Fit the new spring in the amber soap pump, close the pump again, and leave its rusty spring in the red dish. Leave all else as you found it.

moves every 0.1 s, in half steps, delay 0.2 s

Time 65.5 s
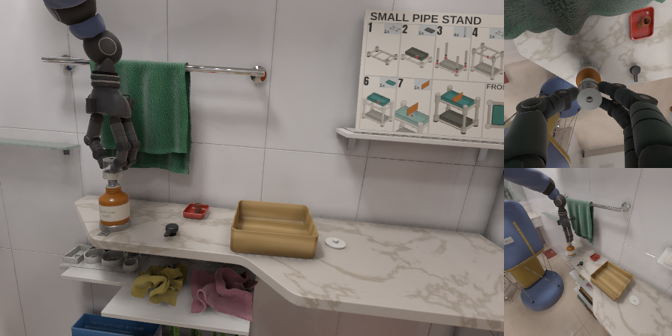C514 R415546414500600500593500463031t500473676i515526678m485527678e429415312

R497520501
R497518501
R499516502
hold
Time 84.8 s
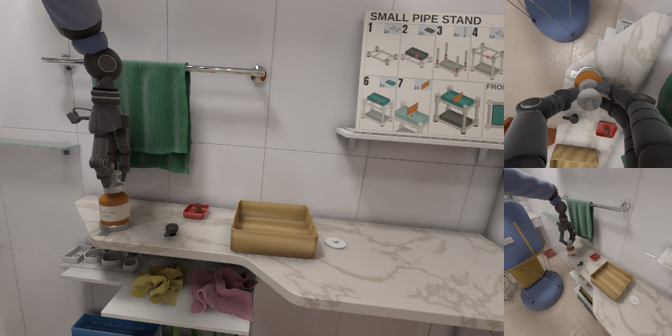C514 R415554413500600500493500600030t500473676i515524678m485528678e447436313

Rt500495501i500507500m500504500
Ri500507500m500502500
Ri500507499
Rt500499500i500502500
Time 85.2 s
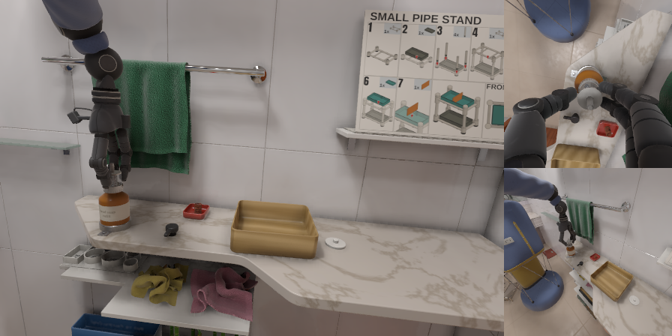C514 R415554413500600500494500600039t500469676i515529678m485531678e447436312

R497496501i500499500
R497478501
R499456502
R499434502
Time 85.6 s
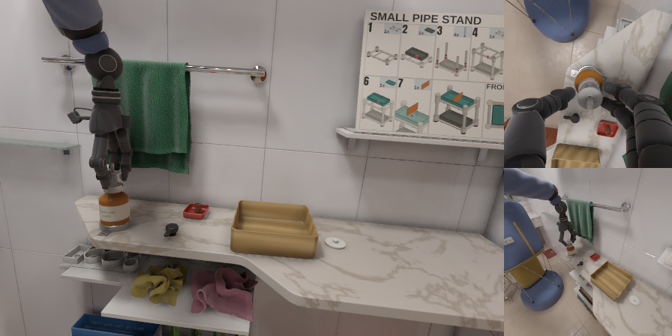C514 R415554413500600500494500600044t500466677i515534678m485532678e447436312

R502422501500496500500e473458479
R514436497500488500500
R532462495500478500500
R556498492498464499500
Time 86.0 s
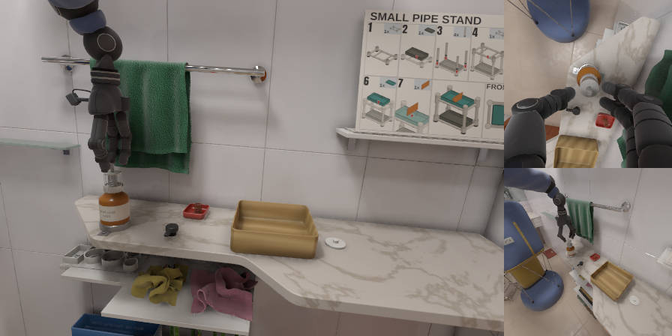C514 R416541413500600500493500600044t500466677i515532678m485532678e443429309

R570522490498452499500
R569536491500442500500e511508488
R563542490500436500500e508508491
R557546491499434497500e509510497
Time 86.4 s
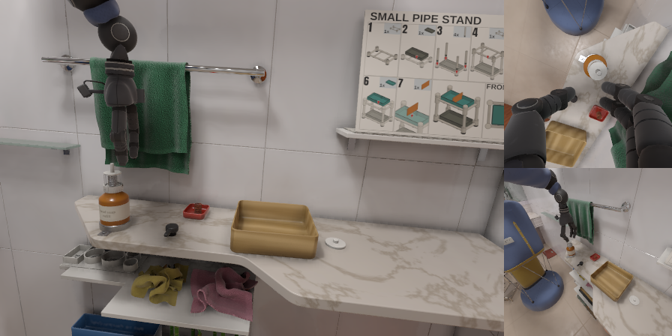C514 R425538412500600500473500596044t500466677i515532678m485532678e442427305

R557550491499434497500e511514498
R556554492501434498500e512514501
R554558491501436498500
R552560492501444498500
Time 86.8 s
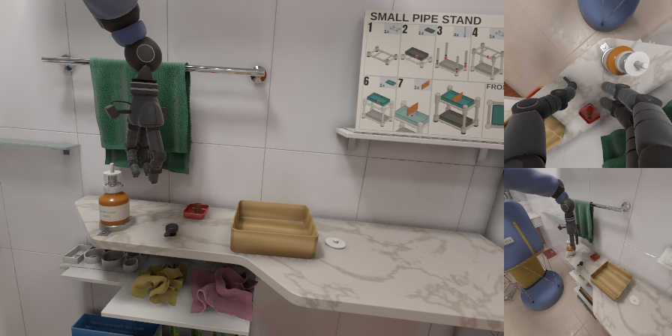C514 R440549409500600500427500569044t500466677i515532678m485532678e444429303

R546562493499452497500
R532554495499466497500
R517540500501480498500
R504520501500492500500
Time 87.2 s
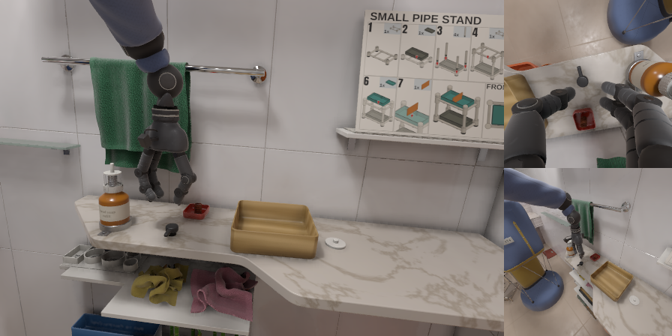C514 R452563407499600500405499533044t500466677i515532678m485532678e447433304

hold
hold
hold
R501514498e503506502
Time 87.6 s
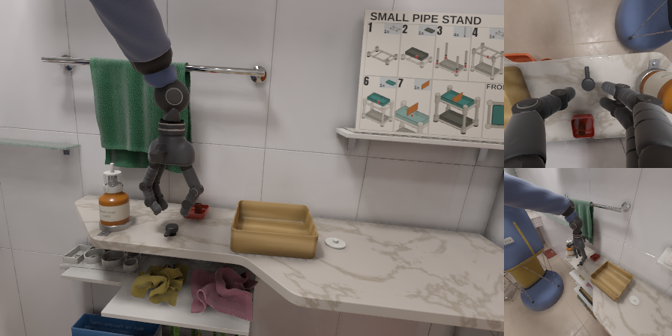C514 R454569407499600500403499523044t500466677i515532678m485532678e449436306

R501532496501498498500
R499544497
R498544499
R497538501
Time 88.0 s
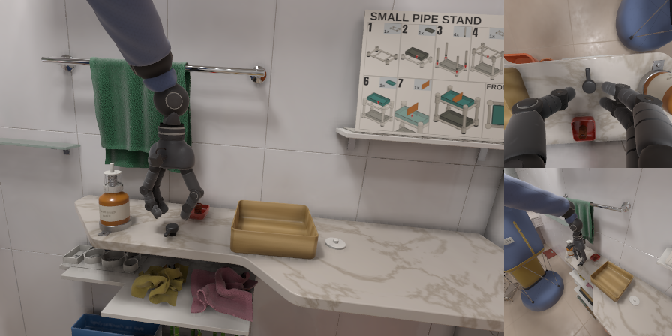C514 R455572406500600500403500523044t500466677i515532678m485532678e449437306

R497526501
R497514501
hold
hold
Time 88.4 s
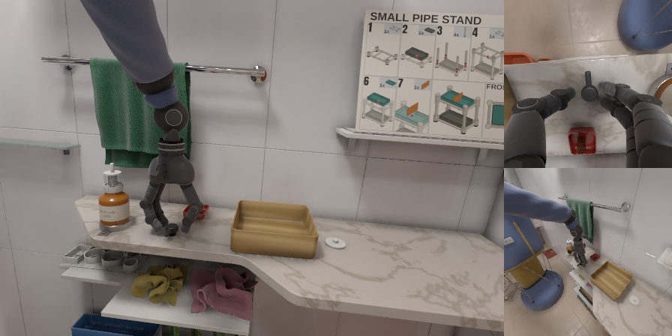C514 R455580406500600500403500523044t500466677i515532678m485532678e452443307

hold
Rt500508500i500492500m500491500
Rt500512500i500488500m500487500
Rt500512500i500488500m500487500
Rt500503499i500498499m500497499
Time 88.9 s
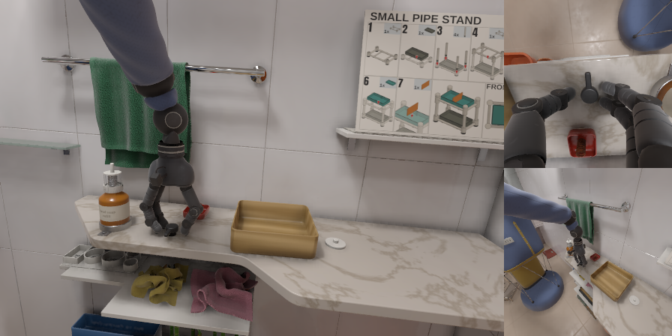C514 R455581406500600500403500523041t500468677i515531678m485531678e453443307

Rt500512495i500492497m500490496
Rt500522490i500485494m500482493
Rt500527487i500480492m500477491
Rt500523490i500483494m500479492
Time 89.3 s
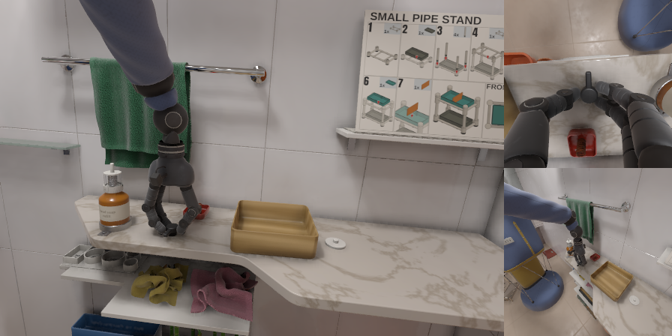C514 R455581406500600500403500523022t500477676i515521677m485522678e453443307

R499488502t500520492i500485495m500481493
R496470502
R486444503e480468494
R471424507499500502500e471454492
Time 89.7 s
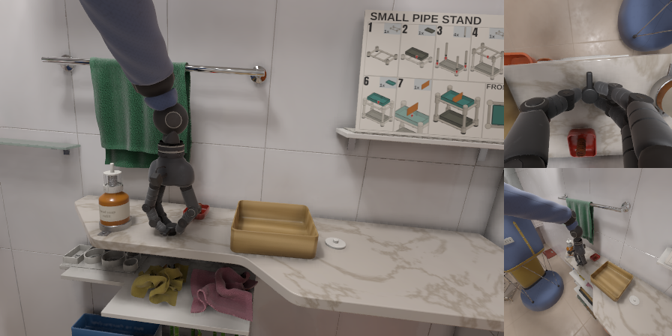C514 R455580406500600500403500523019t500479675i515519677m485521678e452443307

R454410510e468452493
R445408513t500522491i500484494m500480492e470454491
R438412516501502503500t500525489i500482493m500477491e468456493
R434416515t500528487i500479492m500475490e467458495
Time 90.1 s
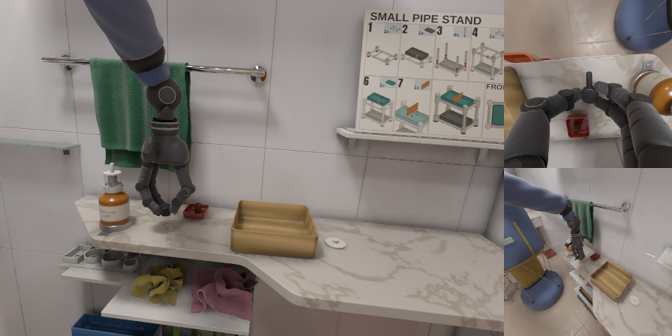C514 R450566407500600500403500523019t500479675i515519677m485521678e447434305

R431418516499500504500t500529486i500478491m500474489e468460497
R428420516e468462500
R425426517501500503500e470466501
R423434517501500503500e471472504
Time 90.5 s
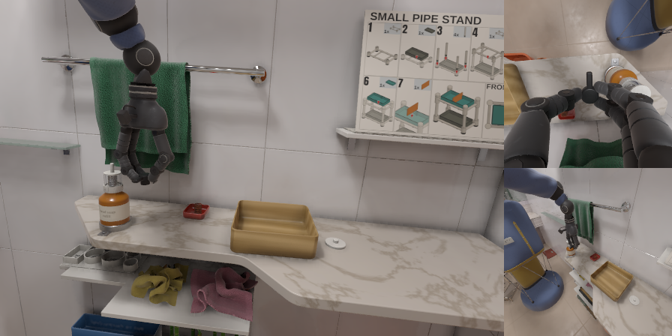C514 R436547410498600501403498524018t500480675i515519677m485521678e439423303

R428452516e478480507
R445480513
R464504510
R484522506t500524489i500482492m500477491
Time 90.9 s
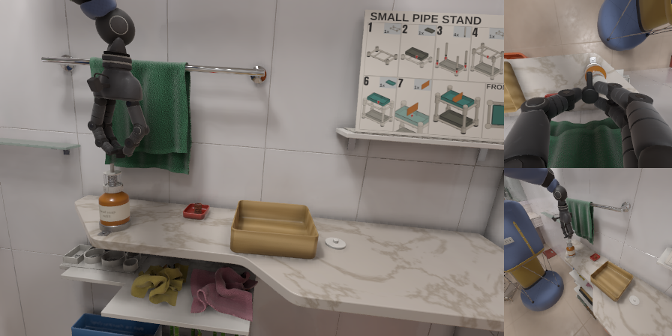C514 R420534413497600501403497524018t500480675i515519677m485521678e432416304

R495524504t500519492i500485494m500481493
hold
hold
hold
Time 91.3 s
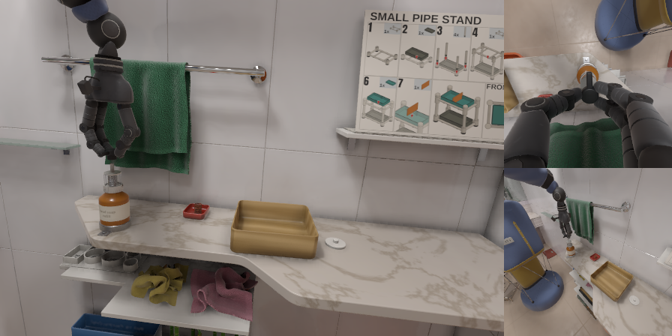C514 R416537414497600501403497524018t500480675i515519677m485521678e434418306

R497498501
R497500501499500502500
R498502499
R498506499
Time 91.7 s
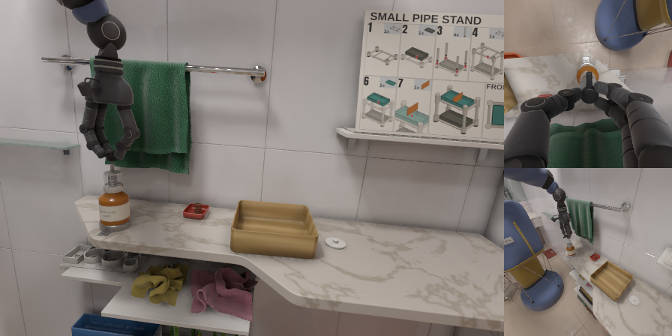C514 R416537414497600501403496524018t500479675i515519677m485521678e434418306

R496508499
R497510501
R499510502
R499508502
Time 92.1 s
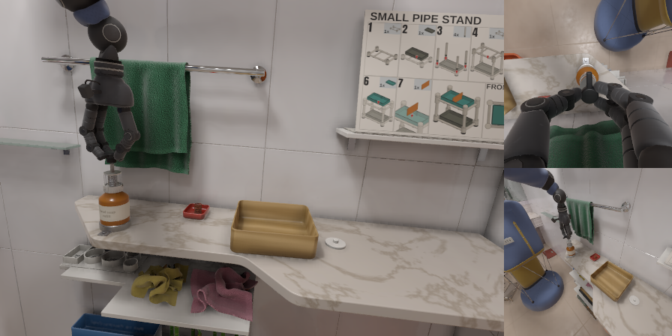C514 R416538413496600501403496524018t500479675i515519677m485521678e435419306

R497506501t500521491i500484493m500480492
Rt500524489i500481492m500477491
Rt500527487i500479491m500475489
Rt500529486i500478490m500474489
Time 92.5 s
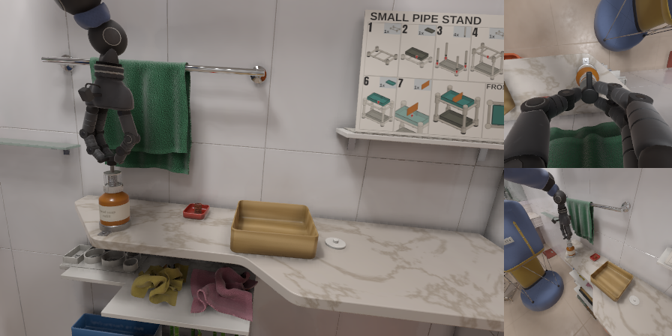C514 R416540413496600501403496524018t500479675i515519677m485521678e435420307

R496504502
R496512502t500528486
R497522501
R497526501
R497530501t500529486i500479492m500475490e510514510
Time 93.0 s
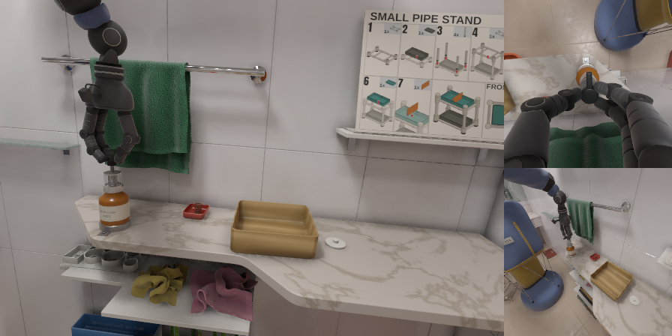C514 R416541413496600501403496524018t500480675i515519676m485521678e436420307

R496526502e507512507
Re507512507
hold
hold
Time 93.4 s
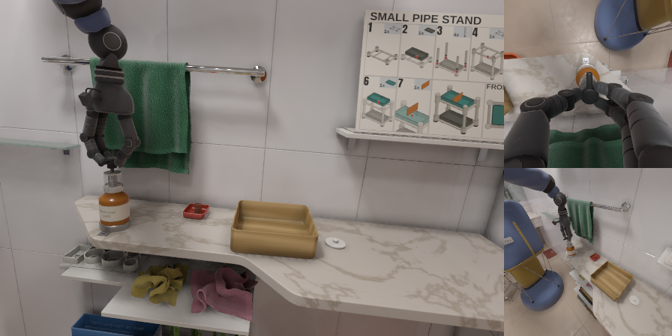C514 R416542413496600501403496524018t500480675i515519676m485521677e436421307

R497512501
R497504501
R497500501
R496496502
hold
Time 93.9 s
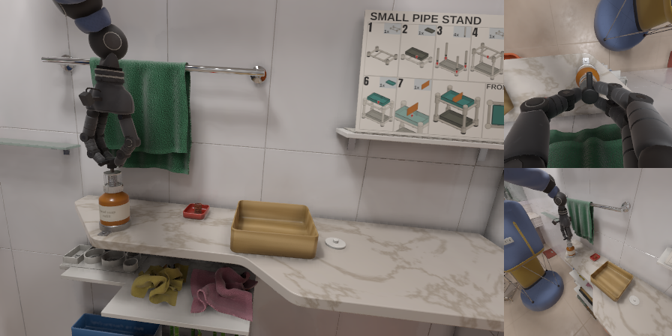C514 R416542413496600501403496524018t500480675i515519676m485521677e436421307

Rt500527487i500480492m500476490
Rt500528487
Rt500529486i500479491m500475490
Rt500522490i500484494m500481493
R497498501t500508497i500494498m500493498
R497500501t500499500i500501500m500501500
Rt500498500i500502500m500502500
R497500501t500497500i500503500m500503500
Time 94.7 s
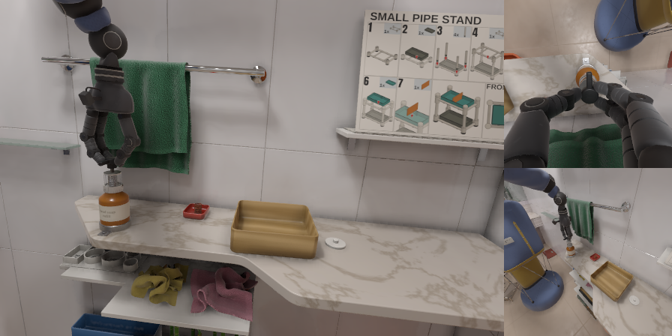C514 R416542413496600501403496524020t500478675i515519677m485522678e436421307

Rt500497500i500504500m500504500
R497496501t500486501i500515501m500513500
R497480501t500478501i500523501m500521500
R497462501t500476501i500525501m500523500
R497452501501498498500e481476485
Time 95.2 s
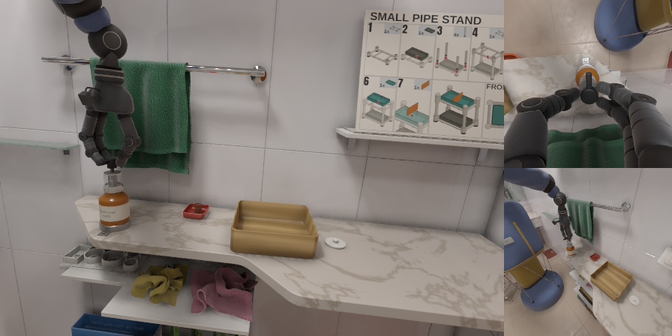C514 R416542413496600501403496524032t500473676i515525677m485527678e436421307

R493452495504494498500e481474475
R486454485510486492500t500497500e483472454
R480458476516478487500e485474434
R477462470520472482500
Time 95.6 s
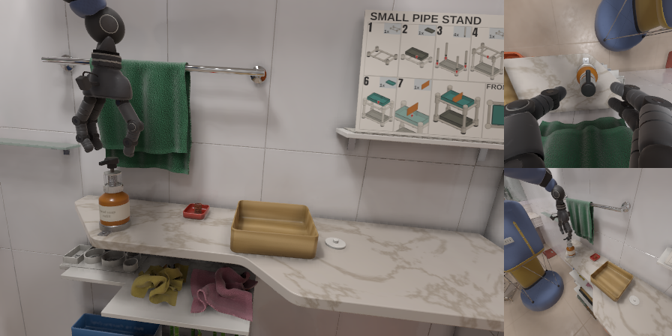C514 R415533413497600502402496522077t500449677i515549678m485549678e432416303

R475464469522468479500
R475466466520468477500
R474470468519468476500
R474472468517470475500
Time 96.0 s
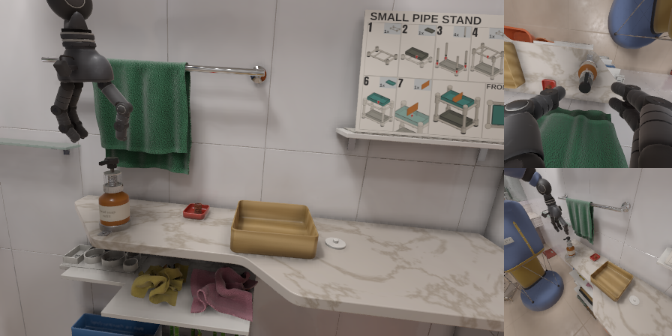C514 R412525407508598516400507502079t500449677i515550678m485550678e428410288

R472470466516472477500
R475476469510480482500e479486442
R481484478505488489500e484490460
R490494490e495498479
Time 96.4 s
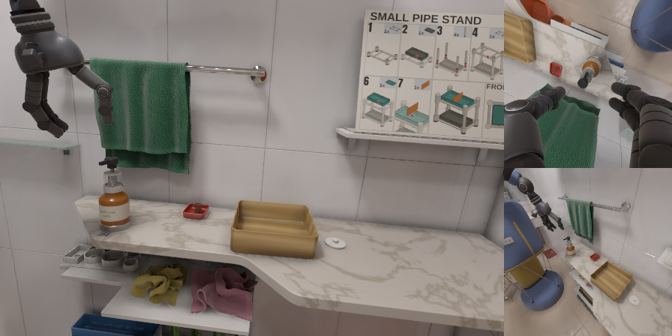C514 R407518400519593532405526482079t500449677i515550678m485550678e423406272

hold
R499498502
hold
hold
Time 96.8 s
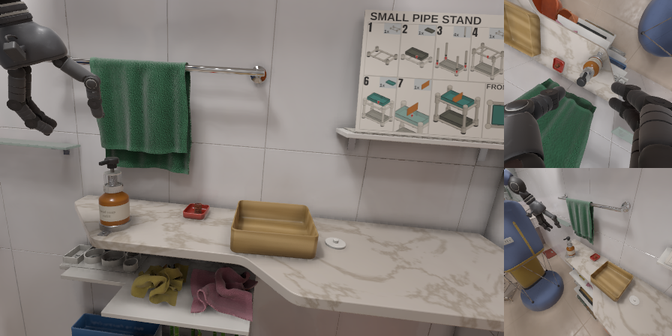C514 R404517396522591536408531478079t500449677i515550678m485550678e420404268

hold
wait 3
R498500503
hold
R498498503
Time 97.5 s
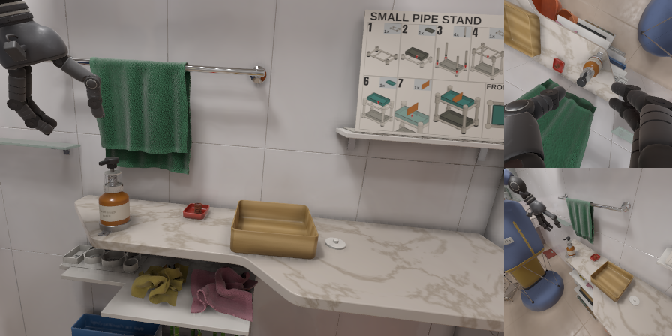C514 R404516396522591536407531478079t500449677i515550678m485550678e420404268

hold
hold
hold
hold
